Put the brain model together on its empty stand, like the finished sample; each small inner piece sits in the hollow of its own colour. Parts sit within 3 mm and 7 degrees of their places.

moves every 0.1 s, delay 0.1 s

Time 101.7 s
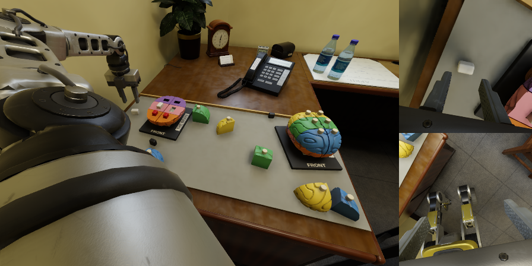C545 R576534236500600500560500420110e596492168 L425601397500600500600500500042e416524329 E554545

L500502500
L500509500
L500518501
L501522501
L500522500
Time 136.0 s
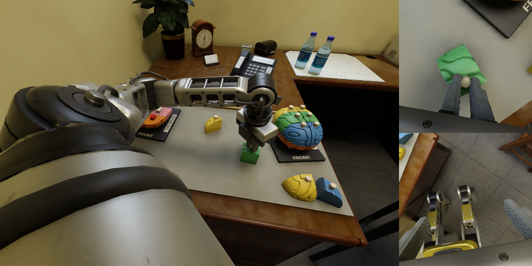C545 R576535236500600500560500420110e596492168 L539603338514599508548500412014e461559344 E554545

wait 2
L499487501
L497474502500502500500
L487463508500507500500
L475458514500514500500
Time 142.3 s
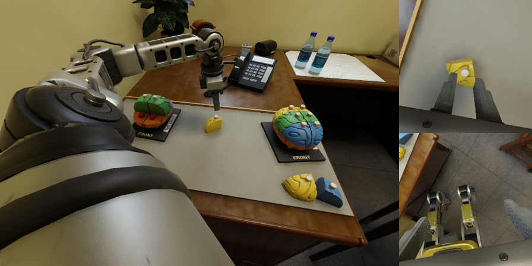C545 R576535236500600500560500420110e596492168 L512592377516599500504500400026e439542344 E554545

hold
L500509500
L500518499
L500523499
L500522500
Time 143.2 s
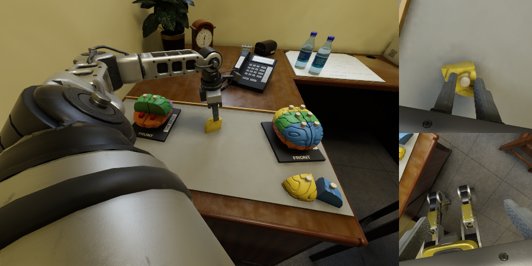C545 R576535236500600500560500420110e596492168 L512604376516599501505500400026e439544343 E554545

hold
L500499500500500500474
hold
L500500500
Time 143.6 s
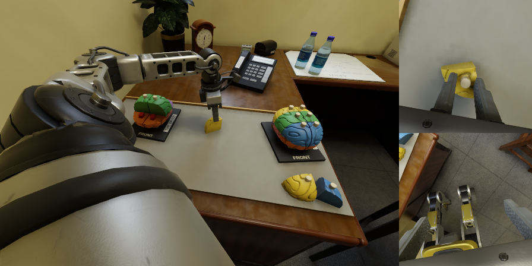C545 R576535236500600500560500420110e596492168 L512604376516599501505500400017e440544343 E554545

hold
hold
hold
L499487500
L497472501500501500500
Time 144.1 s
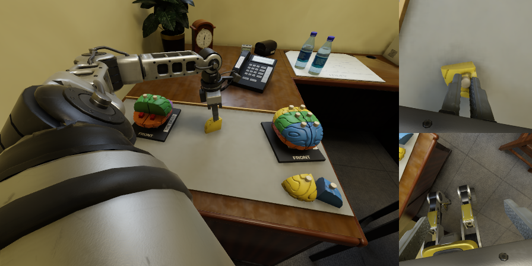C545 R576535236500600500560500420110e596492168 L512604376516599500505500400013e439544343 E554545

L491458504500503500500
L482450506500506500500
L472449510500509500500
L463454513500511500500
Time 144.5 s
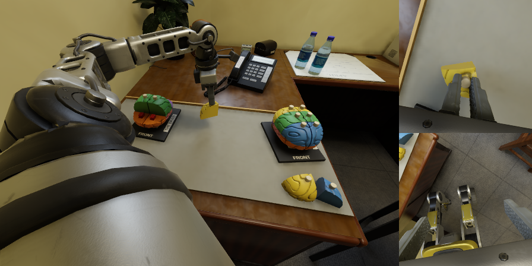C545 R576535236500600500560500420110e596492168 L506585378516599500498500400013e436539343 E554545

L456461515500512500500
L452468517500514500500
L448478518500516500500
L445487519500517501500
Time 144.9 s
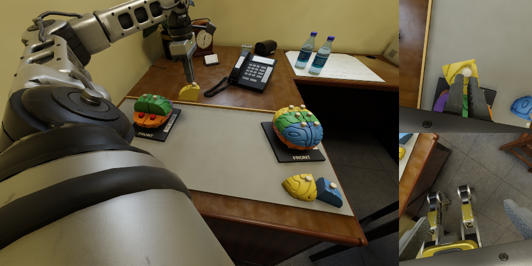C545 R576535236500600500560500420110e596492168 L486569385516599497478500402000e427529338 E554545

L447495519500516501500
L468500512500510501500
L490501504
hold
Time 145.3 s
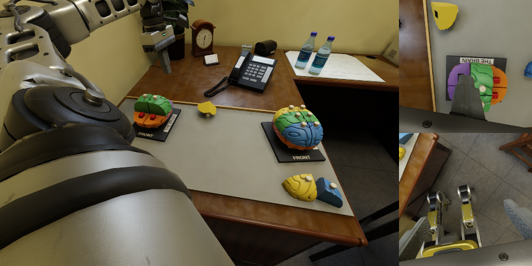C545 R576535236500600500560500420110e596492168 L469566391515599494460500408000e422523334 E554545

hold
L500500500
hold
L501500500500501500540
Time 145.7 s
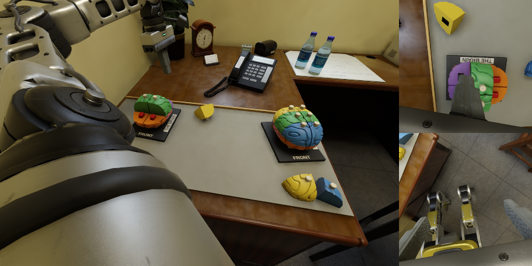C545 R576535236500600500560500420110e596492168 L468566391514599494460500408000e422523334 E554545

L508504498501504505540
L517509496502507511540
L524514495503511517540
L526516495505514521540
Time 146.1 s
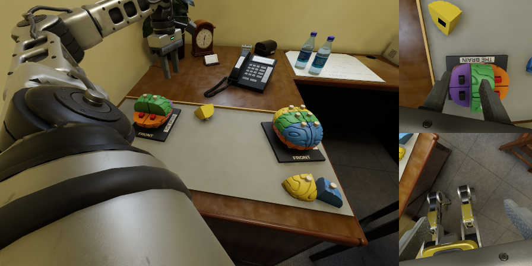C545 R576535236500600500560500420110e596492168 L473569390502600495453497412057e426527337 E554545

L526517496507513521512
L525517496507512520500e534519513
L526518496508512520500e532508511
L528520497510513520500e532502510
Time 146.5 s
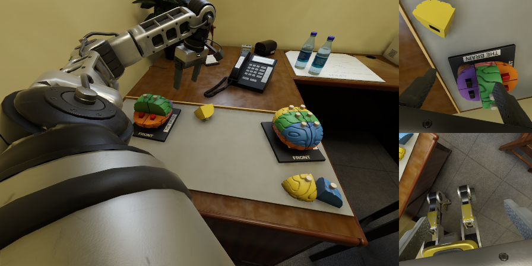C545 R576535236500600500560500420110e596492168 L485577388471596507439487422084e440539345 E554545

L528521497512513520500e532502508
L529522497514512519500e536502507
L530525497515511518500e538508504
L531528498516511517500e541514501
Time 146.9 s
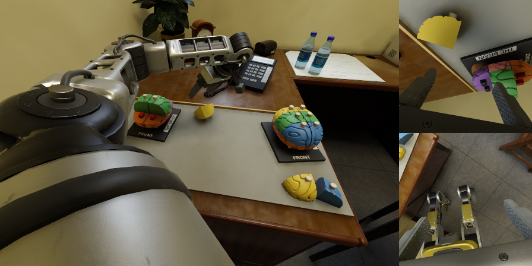C545 R576535236500600500560500420110e596492168 L498586387447579531430481431084e456540349 E554545

L528530499515510515500e541512499
L525529500514508511500e538508497
L517524502510506507500e530503497
L507519503506503504500e518500498
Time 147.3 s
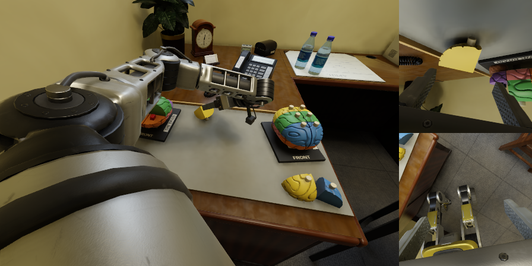C545 R576535236500600500560500420110e596492168 L510599387439558554425480436084e473545349 E554545

L501511503
L500504501500501500500
hold
hold
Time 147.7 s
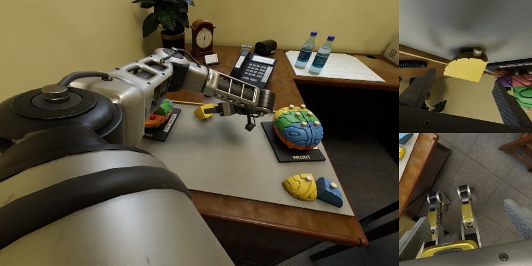C545 R576534236500600500560500420110e596492168 L510602388438554557425480437084e478545348 E554545

L499501501
L495505506e498498500
L491510511e499495501
L490511513
L491509512500501500500
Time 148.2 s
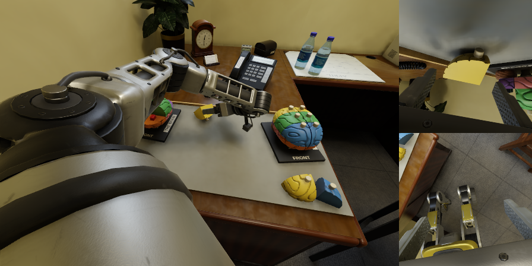C545 R576535236500600500560500420110e596492168 L508605391438554557425480437084e478544348 E554545

L491509510
L491509508
L492507507
L493505507
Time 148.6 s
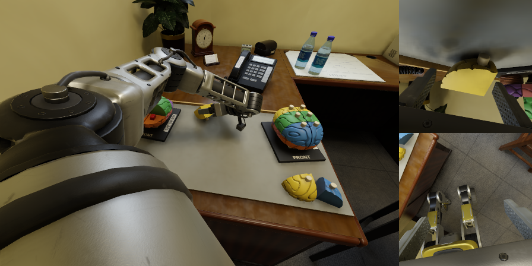C545 R576534236500600500560500420110e596492168 L504609395439554557424480438084e476545349 E554545

L496503504
hold
hold
L500500500500500500460
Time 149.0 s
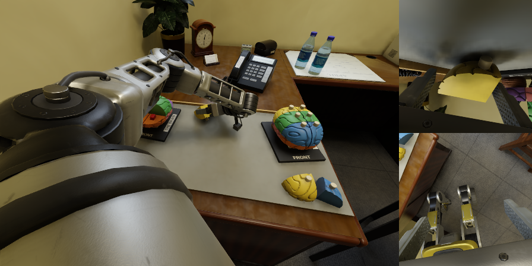C545 R576534236500600500560500420110e596492168 L502610397439554557424480438084e475545349 E554545

L500500500500500500460
L500500500500500500460
L500500500500500500490
L500500500500500500490
L500500500500500500490
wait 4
L501491498498500499500
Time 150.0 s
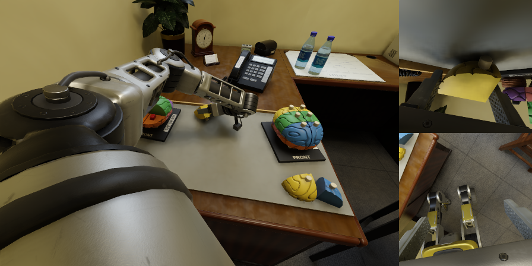C545 R576534236500600500560500420110e596492168 L502610397439554557424480438067e475545349 E554545

L502482495495500497500
L505483489489501493500
L507490483482501490500
L509494480479501489500
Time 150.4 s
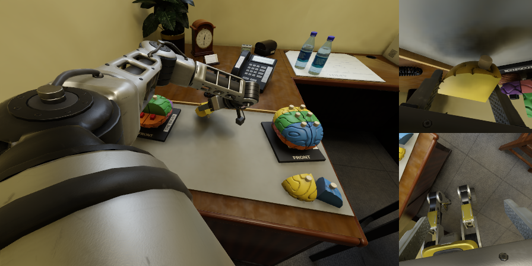C545 R576534236500600500560500420110e596492168 L504604393444566551422479441067e471541350 E554545

L510497478479501488500
L510499478479501488500
L510500478479500487500
L510500478479500487500
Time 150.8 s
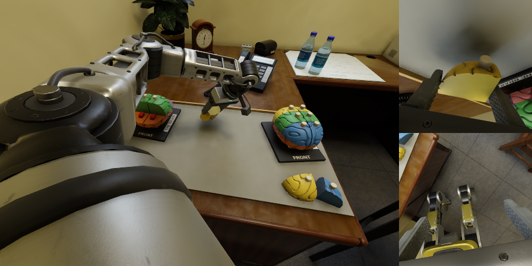C545 R576534236500600500560500420110e596492168 L508603384459587527417477450067e464538350 E554545

L510500478479500487500
L510500478479499487500
L510500478479499486500
L510501477479499486500
